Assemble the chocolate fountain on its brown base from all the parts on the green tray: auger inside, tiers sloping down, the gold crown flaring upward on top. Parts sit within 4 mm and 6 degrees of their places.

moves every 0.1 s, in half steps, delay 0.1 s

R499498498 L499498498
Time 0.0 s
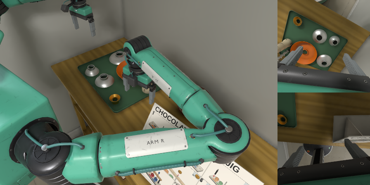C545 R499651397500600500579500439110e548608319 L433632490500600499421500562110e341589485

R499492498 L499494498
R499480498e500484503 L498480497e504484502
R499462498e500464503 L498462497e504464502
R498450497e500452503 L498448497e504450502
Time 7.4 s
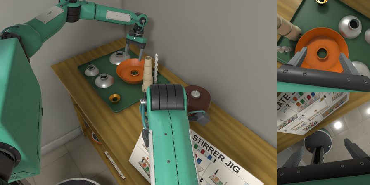C545 R513633322500600500529500404110e508591230 L489690507478590462415502553085e421609496

L498554496497490504500
L498526496
L498504496500498500500
hold
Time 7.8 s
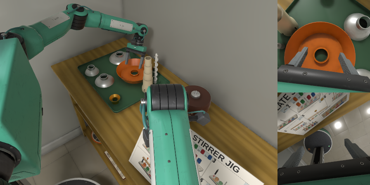C545 R513633322500600500529500404110e508591230 L489701507477588459412500548085e423613495

hold
hold
hold
L498496496
L498494496
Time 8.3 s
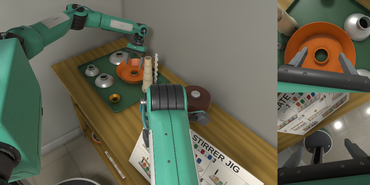C545 R513633322500600500529500404110e508591230 L489700507477588459412500548085e423613495

L498494496
L498496496
hold
hold
L500516500500500500496
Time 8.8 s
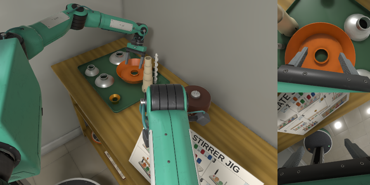C545 R513633322500600500529500404110e508591230 L489700507478588459412500548085e423613495

L503536501500500500491
L504556503
L505560502502500499497
L501552502
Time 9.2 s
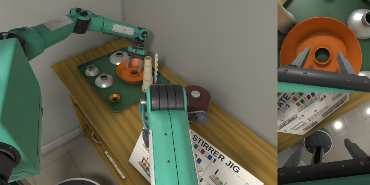C545 R513633322500600500529500404110e508591230 L490710508477588458412500548073e428620492

L499534498
L498516496
L498504496500500500500
hold
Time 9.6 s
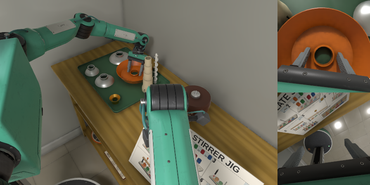C545 R513633322500600500529500404110e508591230 L490716508477588459412500548073e430623490

L497496499500500500478
L499496498
hold
hold
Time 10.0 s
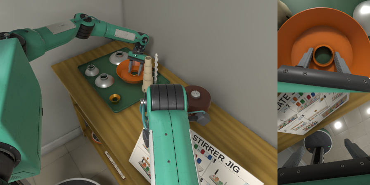C545 R513633322500600500529500404110e508591230 L490715508477588459412500548058e430623490

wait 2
L498474496500498500490
L498448496500494500500e489466513
L499412498502490499500
L499388498500488500500
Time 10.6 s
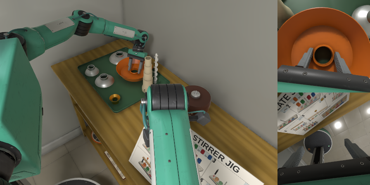C545 R513633323500600500529500404110e508590230 L491707508479588458410500544058e426616493

L499376498500488500500
L498376496499488498500
L500376496499488498500
L498380496498486501500
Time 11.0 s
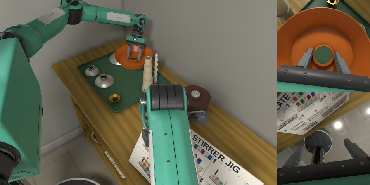C545 R513633322500600500529500404110e508590230 L490682508484589457407500536058e416605498

Re502502504 L500378496498486501500e480454506
L501380497500488500500
L500378496500488500500
L499378494500488500500
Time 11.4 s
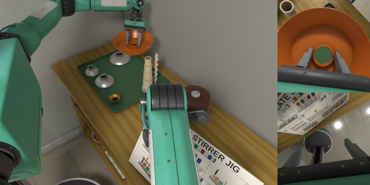C545 R513633322500600500529500404110e508591230 L491655508488588455403500526058e411596499

L503380489500488500500
L508384480500488500500e503462496
L520398460499488498500
L530422441499488498500
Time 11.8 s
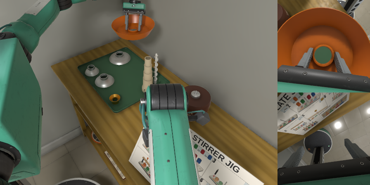C545 R513633323500600500529500404110e508591230 L493635504492589454402500518058e409589499

L543460419500488500500
L550496406500488500500
L553526400500488500500e532502492
L553540404499488498500e534504491
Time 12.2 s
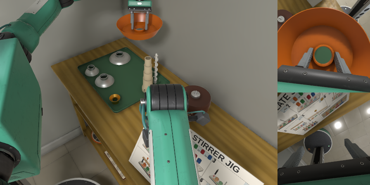C545 R513633322500600500529500404110e508591230 L503633486496589454400500509058e413588498

L554548410499488498500e542510489
L558554413500486500500e553514485
L565554418500486500500e564512480
L570554422499488498500e567514476
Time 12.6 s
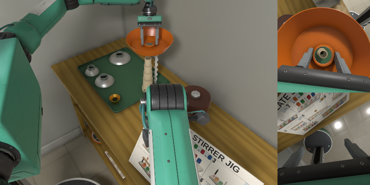C545 R513633322500600500529500404110e508591230 L516644468500589454400500500058e422590496

L575554429499488498500e573518471
L579556431499486498500e579522465
L584554440500486500500e586526457
L588554444501488497500e591526450
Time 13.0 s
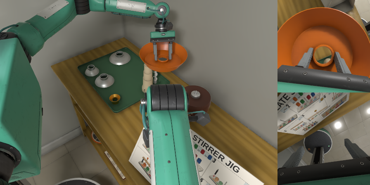C545 R513633322500600500529500404110e508591230 L535657453505588453401500489058e437594489

L591552450501488497500
L591552454501486497500
L595552457500486500500
L594552459500488500500
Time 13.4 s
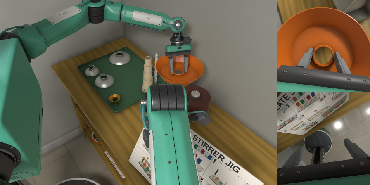C545 R513633322500600500529500404110e508591230 L552667445509588454402500481058e455600477

L589554460501488497500
L579552465501488497500
L551550477501490497500
L526544489502492499500
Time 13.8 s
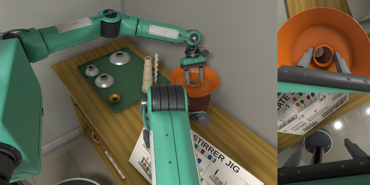C545 R513633322500600500529500404110e508591230 L568678437512588455404500474058e469609461

L506526499
L498508501
hold
hold
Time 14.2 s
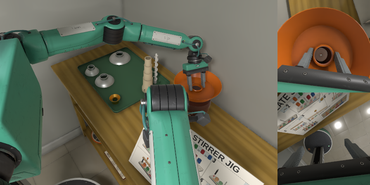C545 R513633322500600500529500404110e508591230 L569682437514589456404501472058e471611458

hold
hold
L494496501499500498500
L492496502
hold
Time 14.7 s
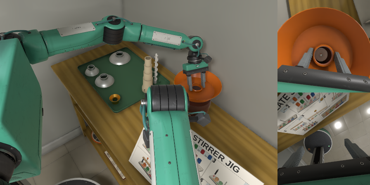C545 R513633322500600500529500404110e508591230 L569683437514588456404501472058e470611459

L496494500
hold
hold
L497496499
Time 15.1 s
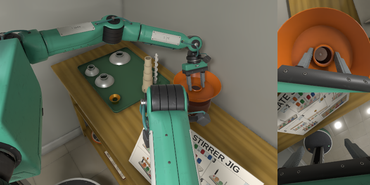C545 R513633322500600500529500404110e508591230 L569682438514588455404501472058e470611459

L501500502
L504502500
L504504500
L500506500
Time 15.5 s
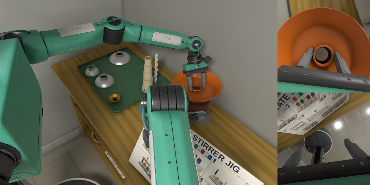C545 R513633322500600500529500404110e508591230 L571684438514588455404501472058e471613457

L496508500
L496506500
L496506500
L495506498
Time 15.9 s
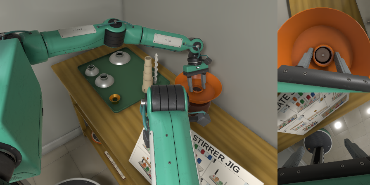C545 R513633322500600500529500404110e508591230 L571686438514588455404501472058e472614455

L495508498
L496506500
L496506500
L496506500
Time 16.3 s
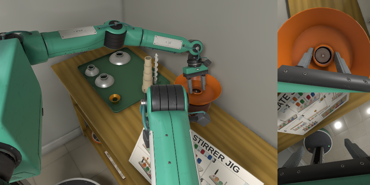C545 R513633322500600500529500404110e508591230 L571688438514588455404501472058e472616455

L496508500
L496508500
L495506498
L495506498
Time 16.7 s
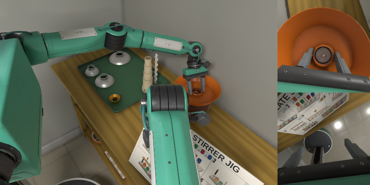C545 R513633322500600500529500404110e508591230 L571691438514588455404501472058e472617454

L496506500
L496506500
L496506500
L495506498
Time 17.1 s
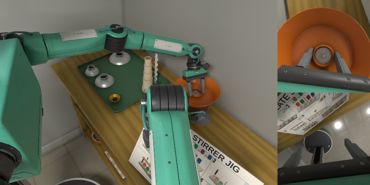C545 R513633322500600500529500404110e508591230 L571693438514588455404501472058e473619453

L495506498
hold
L495494498500500500500
hold
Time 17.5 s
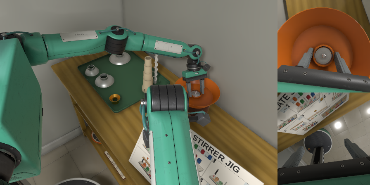C545 R513633322500600500529500404110e508591230 L570694438513588455404500472058e473619451

L497494499
hold
hold
hold
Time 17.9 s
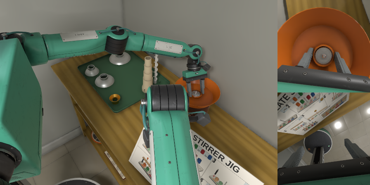C545 R513633322500600500529500404110e508591230 L571694438513588455404500472058e473619451

L495496498500500500517
hold
hold
hold
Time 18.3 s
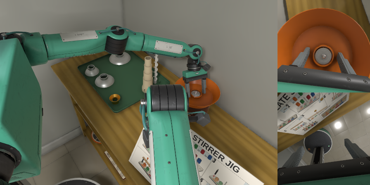C545 R513633322500600500529500404110e508591230 L571694438513588455404500472075e474619451

hold
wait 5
L493498499
hold
hold
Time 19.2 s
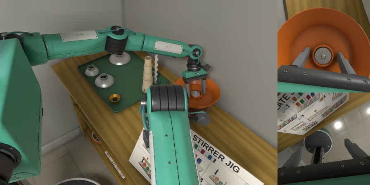C545 R513633322500600500529500404110e508591230 L570694438513588455404500472075e473619452

L496496500
hold
L492484506
L488466515501500497497
L469450536506502499500
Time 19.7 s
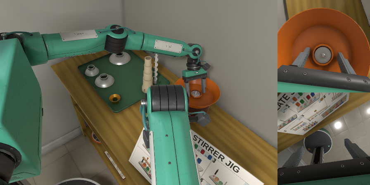C545 R513633322500600500529500404110e508591230 L570691439514589456404501472072e472617455

L449442554510506502496
L433440567514510501500
L427440572517510502497
L426440573518510504500
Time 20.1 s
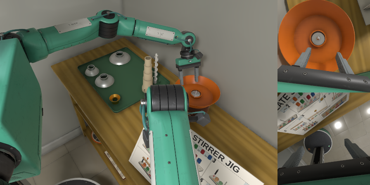C545 R513633322500600500529500404110e508591230 L558680452511593464403503477065e461606471

L426438570516510505497
L426438571516512505500
L427440572518512504496e446448540
L427442572518510504500
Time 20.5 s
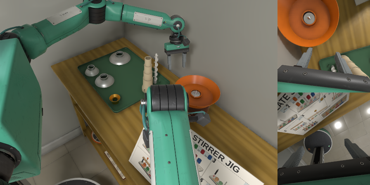C545 R513633322500600500529500404110e508591230 L541666469506597477401502486058e448595482

L427440572518510504497
L426440570518510504500
L430446569515510503500
L440468559514508504500
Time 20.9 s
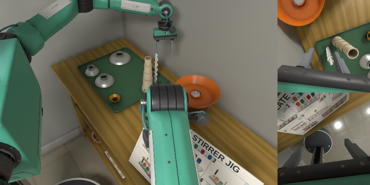C545 R513633322500600500529500404110e508591230 L529656482503599487400502493055e434587490

L455498544511506503497
L473524526510506502500
L486540512510506502500
L493532504
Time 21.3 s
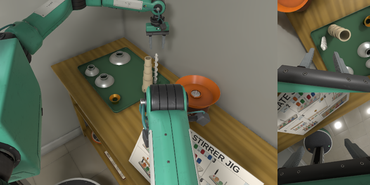C545 R513633322500600500529500404110e508591230 L522661489500600495400500498052e429588492

L497514499
hold
hold
hold
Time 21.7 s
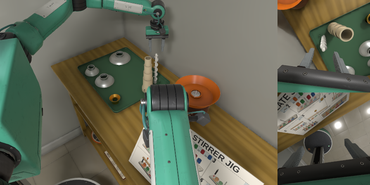C545 R513633322500600500529500404110e508591230 L522661489500600495400500498052e430589492

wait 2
L501498497
L503498496
L501498497
hold
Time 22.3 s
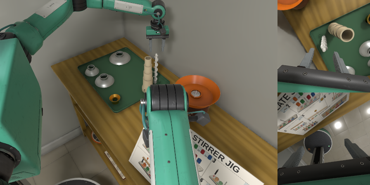C545 R513633322500600500529500404110e508591230 L523661489500600495400500498052e430589492

hold
L497514499500500500497
L495530498
L496546497500500500496e513514495
L497550499500500500493
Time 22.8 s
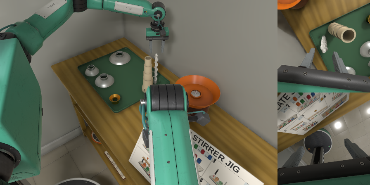C545 R513633322500600500529500404110e508591230 L522666489500600495400500498045e431591492

L499550498
L499550498
L499546498
L497536499
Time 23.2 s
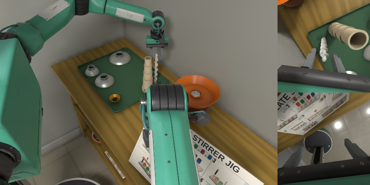C545 R513633322500600500529500404110e508591230 L522678489500600495400500498042e433595491

L497518499
L497506499502500499497
hold
L498496496500500500500
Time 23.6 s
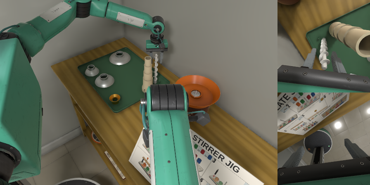C545 R513633322500600500529500404110e508591230 L522681489500600495400500498039e433596491

L499496498500500500478
hold
L497498499
hold
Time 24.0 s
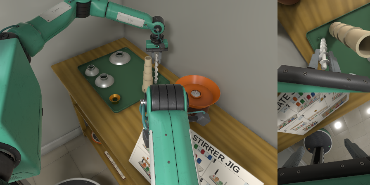C545 R513633322500600500529500404110e508591230 L522681489500600495400500498023e433596491

hold
L497498499500500500490
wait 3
L498478496
L498452496500502500500
L500420496
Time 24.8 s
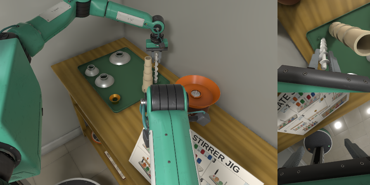C545 R513633322500600500529500404110e508591230 L523675489500600495400500499023e432595492

L503400492500504500500
L511392483500506500500e511456490
L522394473500506500500e520454483
L537406458500504500500
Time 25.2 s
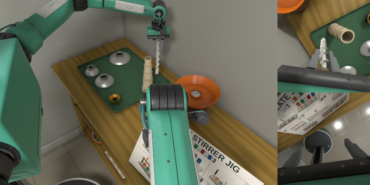C545 R513633322500600500529500404110e508591230 L525656486500600495400500502023e432586491

L550416444500504500500
L561438432500506500500
L566458424500506500500
L571476420
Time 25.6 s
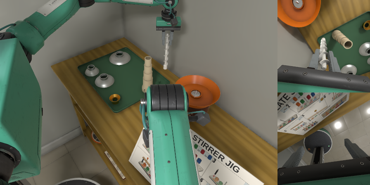C545 R513633322500600500529500404110e508591230 L537643473500600495400500505023e444581483

L574488418502504499500
L574498418502506499500
L574502418500506500500e583508418
L573504421499504498500e580510412
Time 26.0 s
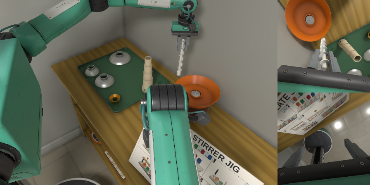C545 R513633322500600500529500404110e508591230 L556642455499600495400500509023e461581469

L572504422501504497500
L564508428502504499500
L553510438500504500500
L532520463500504500500
